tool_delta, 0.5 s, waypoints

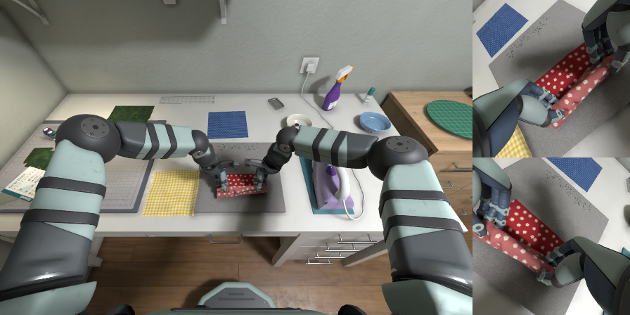R 77 645 366, -23 85 -48, 2 50 87, 14, tips 11 18 105, 18 45 106, 2 44 107, -11 39 103. L -42 642 360, 22 84 -50, -2 -51 -86, 6, tips 14 -25 105, 18 -52 108, 4 -36 104, -11 -38 102. Base. Head 0 52. Camera 814, 0 79 61, 100 0 0

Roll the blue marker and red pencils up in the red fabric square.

R501500500508500502486t503521495i498488495m501494497r500501500 L500500500492500498494t501485495i499518494m500501500r500500500 B500500500
